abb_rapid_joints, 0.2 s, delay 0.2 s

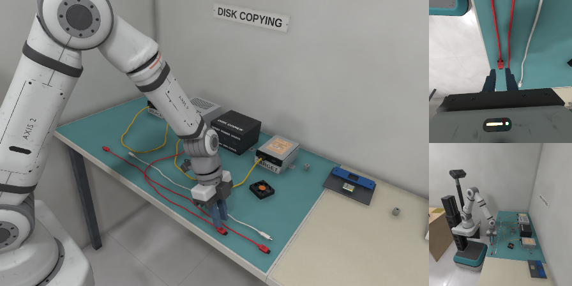R joints 18 24 124 -40 29 100, 473 -207 47, 5 -34 -94, 99 12 0, 21. Torso joints 409. Base. Camera 44 -546 637, 63 56 -54, 70 -72 7
MoveAbsJ [17.9,23.8,124.3,-40.4,28.8,100.3], vmax, fine, tool0;
g_MoveTo 20.7;
Set_torso [409.4];
Set_base [0.0,0.0,0.0];

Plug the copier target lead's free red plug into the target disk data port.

MoveAbsJ [17.5,26.6,124.2,-43.8,27.9,105.1], vmax, fine, tool0;
